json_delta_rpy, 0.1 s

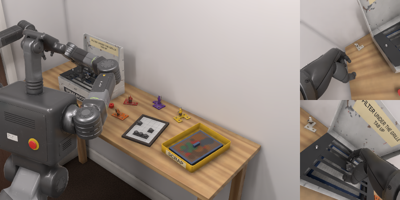R 594 131 100, 2 1 -100, 96 -29 1, 53, tips 16 12 124, 24 80 125, 6 80 125, -10 43 56, -22 41 51. L 625 404 154, 0 0 -100, -99 12 0, 23, tips 15 -21 124, 15 -73 125, 6 -43 74, -10 -40 66, -22 -39 60. Base. Camera -887 -891 1087, 77 34 -54, 41 -91 1

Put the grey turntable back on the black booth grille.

{"right": {"position": {"x": -1.0, "y": 0.0, "z": -2.5}, "rotation": {"roll": -0.6, "pitch": 0.4, "yaw": 0.1}, "grip": 0.40}}
